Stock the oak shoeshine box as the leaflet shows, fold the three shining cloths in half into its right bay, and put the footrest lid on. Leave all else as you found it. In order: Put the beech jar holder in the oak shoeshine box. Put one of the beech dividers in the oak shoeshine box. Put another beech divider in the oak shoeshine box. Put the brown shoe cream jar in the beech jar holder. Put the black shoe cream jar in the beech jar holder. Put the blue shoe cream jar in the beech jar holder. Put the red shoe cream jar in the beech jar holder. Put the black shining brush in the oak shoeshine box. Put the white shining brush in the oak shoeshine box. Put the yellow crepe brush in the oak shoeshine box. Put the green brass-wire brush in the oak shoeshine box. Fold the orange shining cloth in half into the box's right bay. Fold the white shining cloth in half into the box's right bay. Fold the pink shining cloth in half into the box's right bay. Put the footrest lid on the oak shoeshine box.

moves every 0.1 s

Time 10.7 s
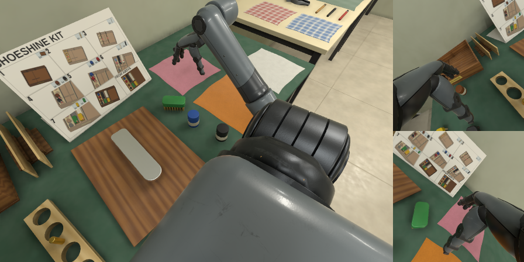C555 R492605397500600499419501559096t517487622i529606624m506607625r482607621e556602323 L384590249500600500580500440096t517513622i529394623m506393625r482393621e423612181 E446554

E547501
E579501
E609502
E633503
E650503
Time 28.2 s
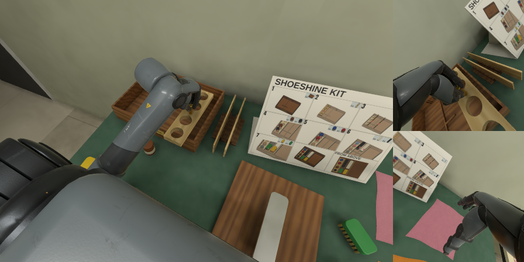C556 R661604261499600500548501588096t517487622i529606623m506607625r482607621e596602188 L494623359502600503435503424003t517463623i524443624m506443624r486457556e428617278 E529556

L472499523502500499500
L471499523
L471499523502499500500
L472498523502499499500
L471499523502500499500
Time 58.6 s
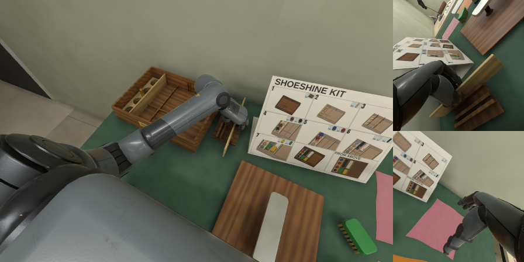C556 R661604261499600500548501588096t517487622i529606623m506607625r482607621e596602188 L536649356510597524408500539012t517469623i525440624m506440624r487459566e442612301 E529556

Lt500497500i500504500m500505500
Lt500497500i500504500m500505500
Lt500497500i500504500m500505500
Lt500496500i500504500m500502500
Lt501496499i500502499m500502499
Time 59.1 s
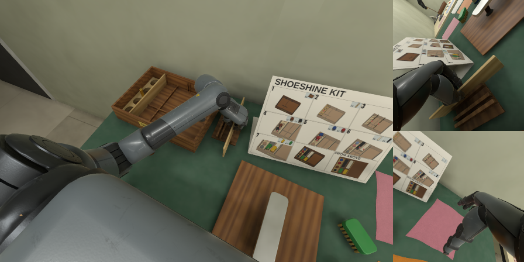C556 R661604261499600500548501588096t517487622i529606623m506607625r482607621e596602188 L536649356510597524408500539004t517466624i524445625m506446625r487459566e442612301 E529556

Lt502484494i499507497m500508496r500500498
Lt503473488i499512494m500513492r500500497
Lt504471486i499514493m500515491
Li499515493m500516491r500500497
L500499500t504472487r500500497
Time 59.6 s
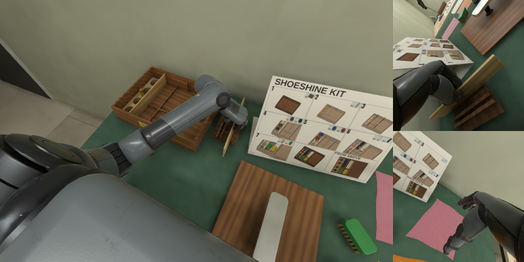C556 R661604261499600500548501588096t517487622i529606623m506607625r482607621e596602188 L536649356510597524408500539000t517463623i524446624m506446624r487459563e442612301 E529556

L500495500
L500489500r500500497
L500482500
L500477499
L498472500r500499498
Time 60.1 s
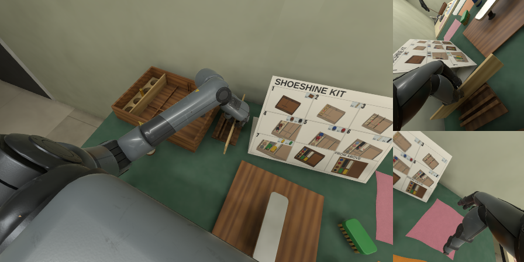C556 R661604261499600500548501588096t517487622i529606623m506607625r482607621e596602188 L536642356510597524408500539000t516463623i524446624m506447624r487459559e442611302 E529556

L495468502e501496507
L492468503
L489473504r500499498
L486483506500501500500
L483492507500503500500
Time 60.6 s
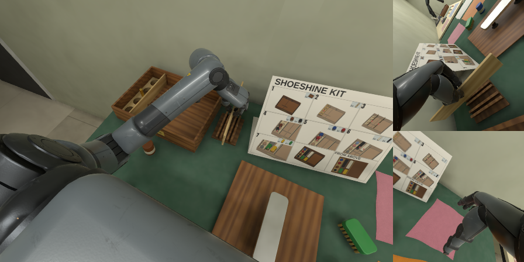C556 R661604261499600500548501588096t517487622i529606623m506607625r482607621e596602188 L532628358511596524408500539000t516463623i524446624m506447624r486458557e440609306 E529556

L479497509500504500500
L476498510500504500500
L472498511500504500500
L470498512500504499500
L468498513500503499500
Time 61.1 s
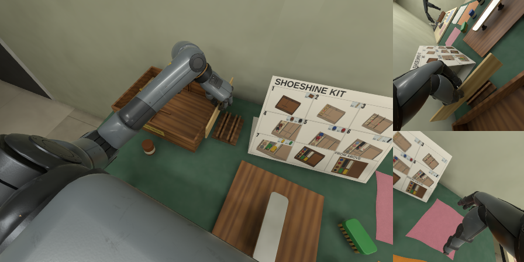C556 R661604261499600500548501588096t517487622i529606623m506607625r482607621e596602188 L518627363513596523411501546000t516463623i524446624m506447624r486458556e433606306 E529556

L468499513500503500500
L469499513500504500500
L470500512500503500500e490496499
L471500511500502500500e492497498
L473500511
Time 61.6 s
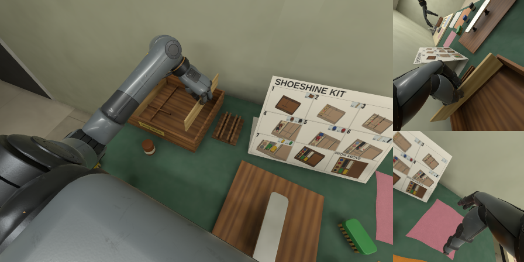C556 R661604261499600500548501588096t517487622i529606623m506607625r482607621e596602188 L502627370515596523414502551000t516463623i524446624m506447624r486458556e426604305 E529556

L473500511
L472501511
L472501511
L473502511
L473502511
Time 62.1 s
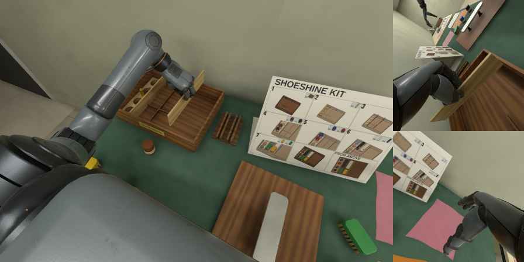C556 R661604261499600500548501588096t517487622i529606623m506607625r482607621e596602188 L487628376516596523414502551000t516463623i524446624m506447624r486458556e421602305 E529556

L473502512
L475502510
L478502509
L483502507
L488501505
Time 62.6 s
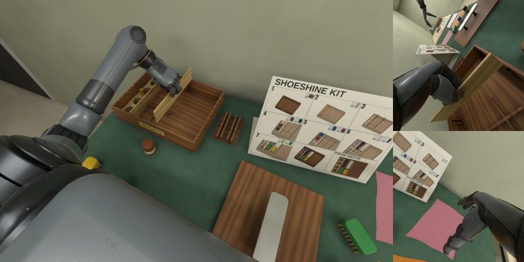C556 R661604261499600500548501588096t517487622i529606623m506607625r482607621e596602188 L475629381516596522414502551000t516463623i524446624m506447624r486458556e418599305 E529556

L493500502
hold
L500500500
hold
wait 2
L500500500
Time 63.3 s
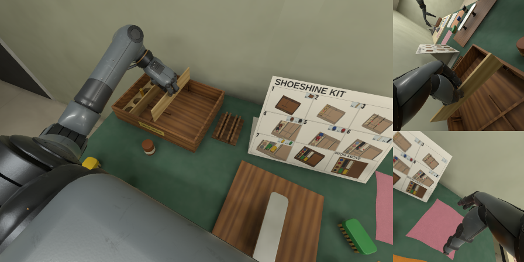C556 R661604261499600500548501588096t517487622i529606623m506607625r482607621e596602188 L473629382515596523414502551000t516463623i524446624m506447624r486458556e417598306 E529556

L500501500
L500503499501499500500
L500504499
L499504500
L500504500500499500500
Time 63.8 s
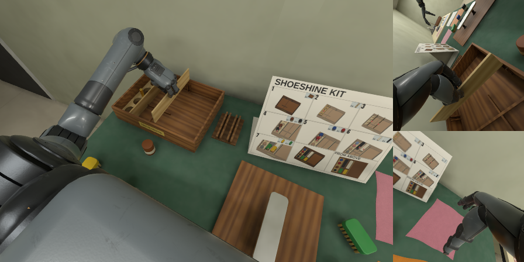C556 R661604261499600500548501588096t517487622i529606623m506607625r482607621e596602188 L473631382515596523413501550000t516463623i524446624m506447624r486458556e417599305 E529556

L500505500
L500505499
L500505499
L500505500
L500506500
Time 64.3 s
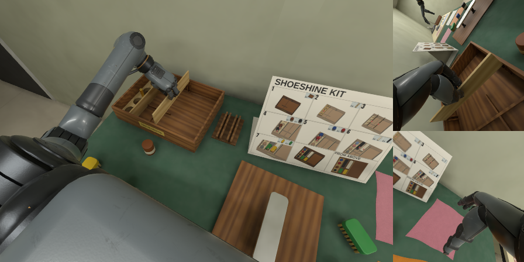C556 R661604261499600500548501588096t517487622i529606623m506607625r482607621e596602188 L473634382515596523413501549000t516463623i524446624m506447624r486458556e417600304 E529556

L500506500
L500505500t505472487
L500505500
L500506500
L499506500
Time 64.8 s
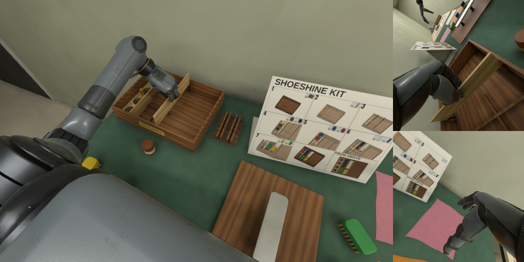C556 R661604261499600500548501588096t517487622i529606623m506607625r482607621e596602188 L473637382515596523413501549000t517463623i524446624m506447624r486458556e418600304 E529556

L499506500
L500507499
L500506499
L500505500
L500504500
